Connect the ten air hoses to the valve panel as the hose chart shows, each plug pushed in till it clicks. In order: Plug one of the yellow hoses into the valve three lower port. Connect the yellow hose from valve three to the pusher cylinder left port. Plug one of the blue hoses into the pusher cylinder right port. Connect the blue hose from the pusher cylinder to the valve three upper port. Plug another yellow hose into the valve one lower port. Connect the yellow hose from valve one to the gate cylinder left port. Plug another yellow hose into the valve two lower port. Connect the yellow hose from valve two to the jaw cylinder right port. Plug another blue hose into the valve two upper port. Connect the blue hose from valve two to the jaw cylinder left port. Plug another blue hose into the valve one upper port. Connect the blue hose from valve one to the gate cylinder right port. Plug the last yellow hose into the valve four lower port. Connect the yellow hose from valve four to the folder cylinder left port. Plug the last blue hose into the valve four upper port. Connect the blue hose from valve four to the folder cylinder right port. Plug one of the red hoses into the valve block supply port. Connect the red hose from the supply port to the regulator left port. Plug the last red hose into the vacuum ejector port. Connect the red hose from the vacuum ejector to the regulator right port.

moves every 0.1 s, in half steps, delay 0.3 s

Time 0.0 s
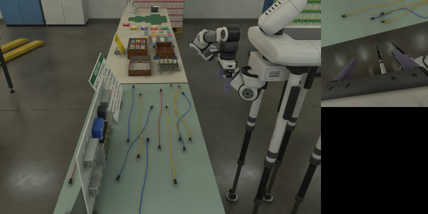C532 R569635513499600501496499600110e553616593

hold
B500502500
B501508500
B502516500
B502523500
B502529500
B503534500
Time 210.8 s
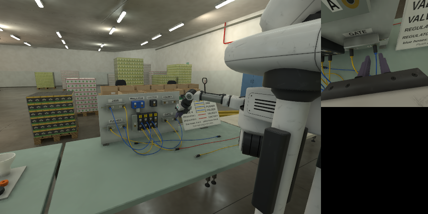C512 R537574533466580549582500557024e627538449

R521512431500462500500
R524512430498462500500e545526468
R524514430498462501500e544524466
R522516429498462501500
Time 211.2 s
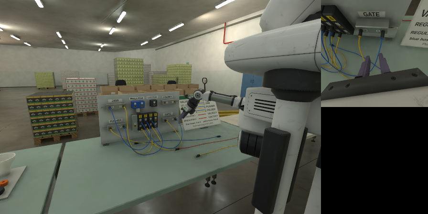C512 R542575519454580538563499578024e639544442

R522518427498462500500
R524518428500462500500
R524518428500462500500
R524518428498462500500e526526469
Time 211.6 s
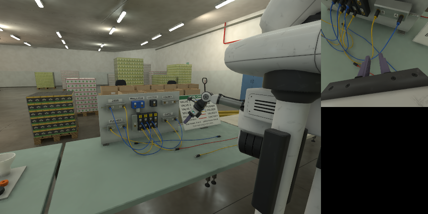C512 R548579501445581521536500593024e648550435

R524518428498462500500e527522468
R524518428498462500500
R524518428498464500500
R526518430500464500500
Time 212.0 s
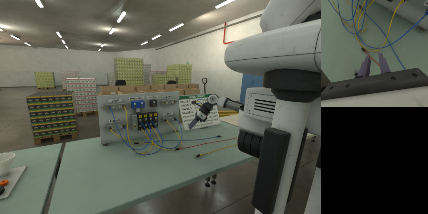C512 R553583488442581507512500599024e654557427

R523524432500462500500e512524476
R520532435499462498500e512522478
R517546442499462498500e506528483
R512564452500462500500e499538487
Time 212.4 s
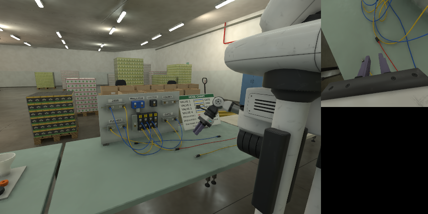C512 R558587472442581491484500599024e658564421

R507574465500466500500e496540493
R501568480500476500500e490534500
R496552491500484498500
R497526497
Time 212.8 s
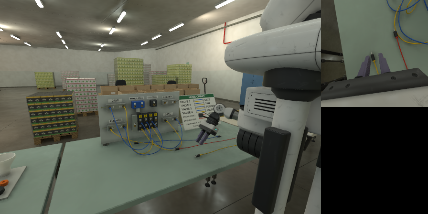C512 R561600461447582476458500591024e658571418

R500508500
R502500500500500500500
hold
R499504498
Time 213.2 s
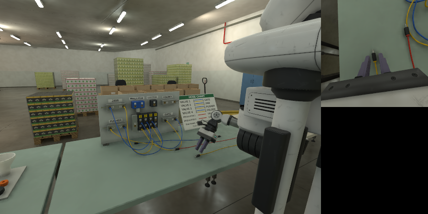C512 R560607460450582472451500587024e657574418

R498518493500502500500
R497528489
R494532490
R493530496
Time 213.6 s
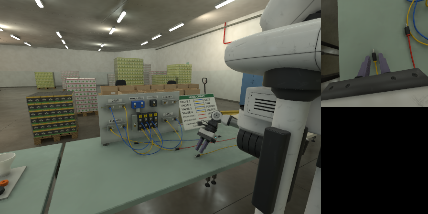C512 R560609460450582472452500588024e657576418

R496516499
hold
hold
R500500500500500500475
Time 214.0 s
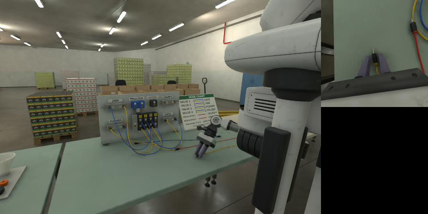C512 R559614458449582473452500588024e656579416

R502498500
hold
hold
R500500500
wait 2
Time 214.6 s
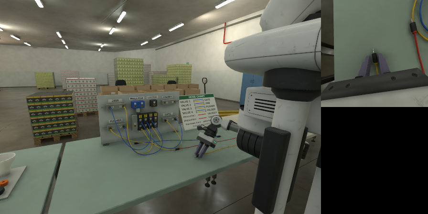C512 R559614458449582473452500588013e656579416

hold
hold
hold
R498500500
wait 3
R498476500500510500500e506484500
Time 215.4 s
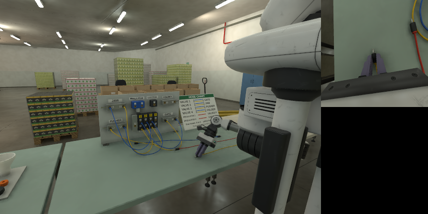C512 R559614458449582473452500588012e656579416

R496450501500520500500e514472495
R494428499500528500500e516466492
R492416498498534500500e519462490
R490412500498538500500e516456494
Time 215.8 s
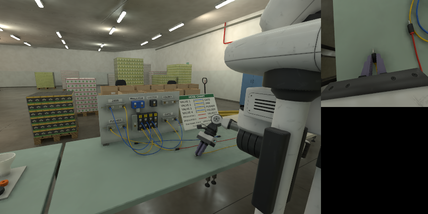C512 R559609458448582477459500591013e658576416

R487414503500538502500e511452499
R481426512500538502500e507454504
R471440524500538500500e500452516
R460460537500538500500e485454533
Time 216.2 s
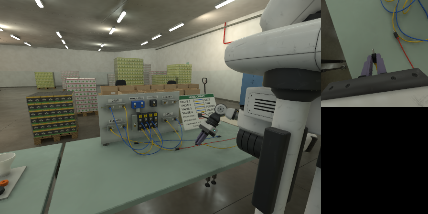C512 R556590458443582491485500599012e661566415

R451476548500538502500e475458543
R446486559500538502500e467460549
R443492562500538500500e460456554
R441498564500538500500e450458558
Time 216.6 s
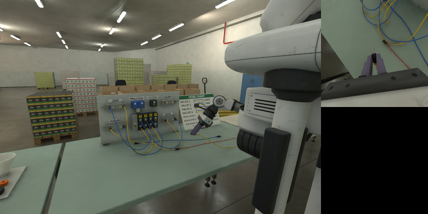C512 R548580466443582508514500599012e659556421

R438498565502538500500e447460557
R440498565502538500500e441460555
R443498564500540500500
R443498564500540498500
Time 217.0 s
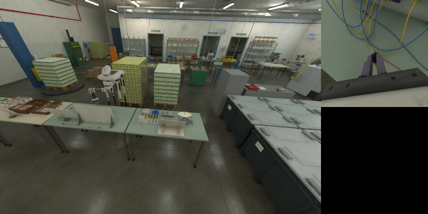C533 R214790688530582450414501449012e144758791

R514498413499538503500
R514500413499538503500e542470415
R514502413500538500500e548472418
R516504412500538500500
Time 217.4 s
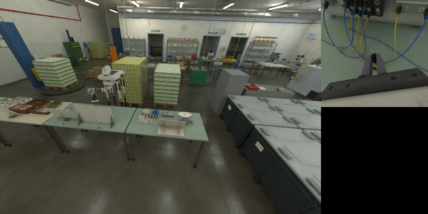C533 R217789671516582444404500473012e151751773

R516510414501538502500
R520536419501530502500
R523558426499520503500e553520435
R513562440
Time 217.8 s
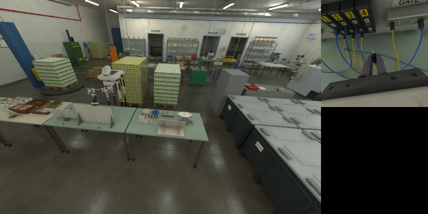C533 R221790652500582442400501501012e162747754

R501550455
R496532476
R497512492
hold
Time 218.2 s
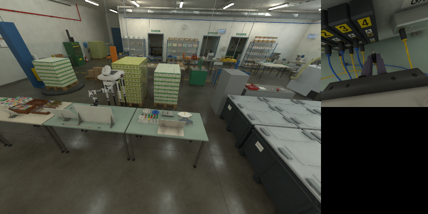C533 R224801639495581442400500510012e172752743

hold
R497502499510500499500
R496502495518500498500
R497502492521500499500
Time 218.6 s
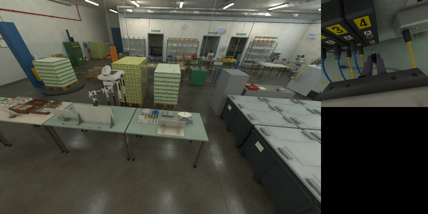C533 R224802638495582443400500510012e172753743

R495502493519502500500
R497500492513502500500
R498500488
R498500482
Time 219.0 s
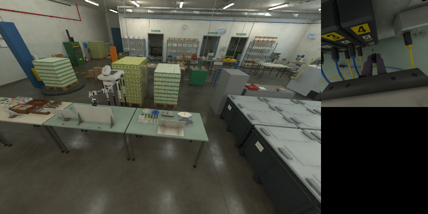C533 R223802636495589454401500510012e177753739

R498502477
R498502484e512494492
Re504492499
hold
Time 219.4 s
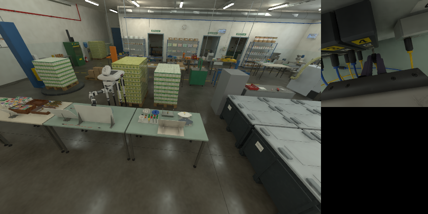C533 R223802633495590456401500511012e180754736

hold
R500504487496500501500
R498504477494500500500
R498504475492500501500
R497504473492500501500
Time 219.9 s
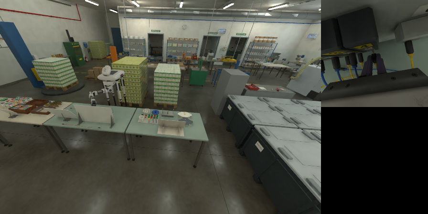C533 R222802632495589456401500511012e181752736

R498504475492500501500
R498504475492500501500
hold
hold
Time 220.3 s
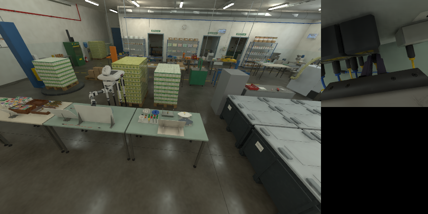C533 R222802630495588453401500511012e182753735

R499502490494500500500
R499502503497500499500
R499502504
hold
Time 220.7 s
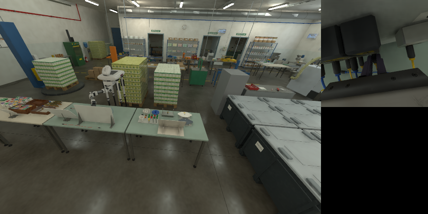C533 R222802630494588454401499511012e182753735

hold
R500500500500500500500
hold
hold
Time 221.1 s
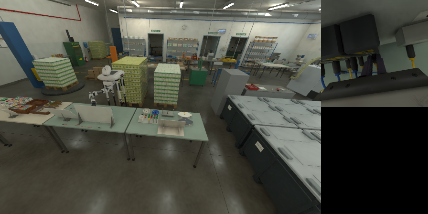C533 R222802630495588452401500511012e181753736

hold
R501500502500500500512
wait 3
R498492505
R496472520500502500500
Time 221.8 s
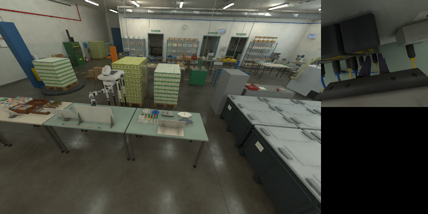C533 R222802630495588452401500511024e181754736

R488456538500508500500
R469454555500520500500
R450462564498532501500e456462545
R440478565498536501500e457466547
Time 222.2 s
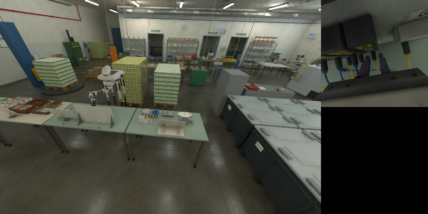C533 R221797634494588452401500513024e177751739

R436492565498536501500e459478546
R431500562498538501500e461482547
R427504564501538502500
R428506566501538502500
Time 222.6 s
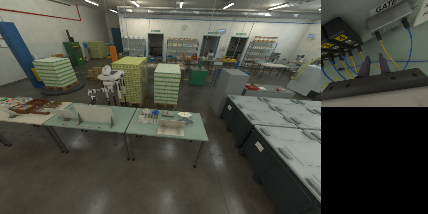C533 R207792651480587454409500541024e168744749

R428508566499538503500
R426508566499536503500e467492552
R426508566498536501500e470490553
R426510566500538500500e474490552
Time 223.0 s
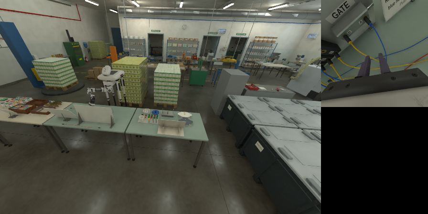C533 R193793663468586460422500562024e160742760

R426510566501538502500
R426510566501536504500
R428510566499536503500e479496550
R428510567499536503500e483494548
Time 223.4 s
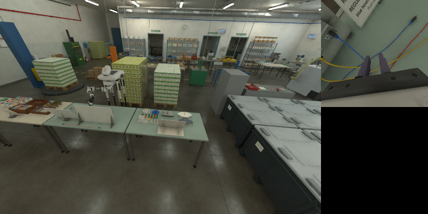C533 R175795680456585471445500583024e154741771

R426508568501538502500e484494550
R428508566501538502500
R428510566501538504500
R428512566501536504500
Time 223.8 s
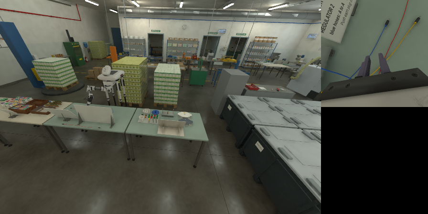C533 R159797695449584484470500595024e149740783

R428510566501536502500e489500548
R428510566499538503500e492498545
R427514564499538504500e493502541
R425528558501536504500e492514532
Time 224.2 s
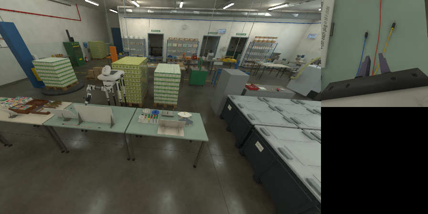C533 R145800707445584497494500600024e146741793

R424540548503534501500e492524520
R421556536503534501500e493532505
R428564523501530502500e494534496
R444558511501522502500e496534489
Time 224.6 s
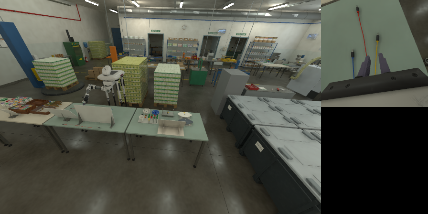C533 R128805720445583513522500598024e145744800

R463540504501514502500
R484520502
hold
hold
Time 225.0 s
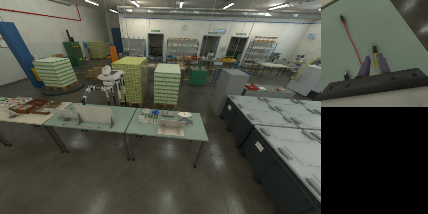C533 R116817724448582523539499592024e144751798

hold
R486510509500502500500
R472520518498506501500
R474532517
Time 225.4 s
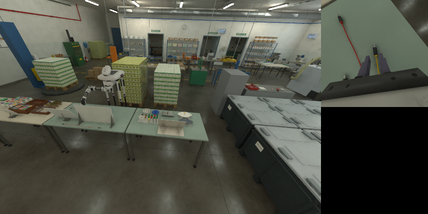C533 R115818724447582523539499592024e144751798

R484538510500502500500
R491526505
hold
hold
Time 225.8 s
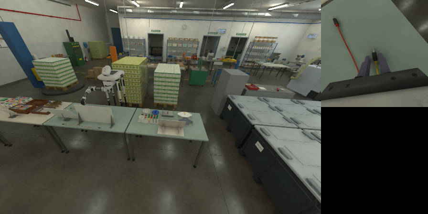C533 R110825727448582524542500591024e143755800

R500500500500500500475
R500498500
hold
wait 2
R500500500
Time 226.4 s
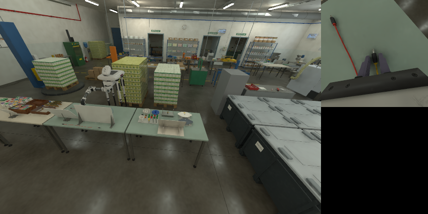C533 R110824727448582524542500591024e143755800

hold
hold
R506476500500492500500e501480508
R514450497500482500500e502460518
R520426497500472500500e504448530
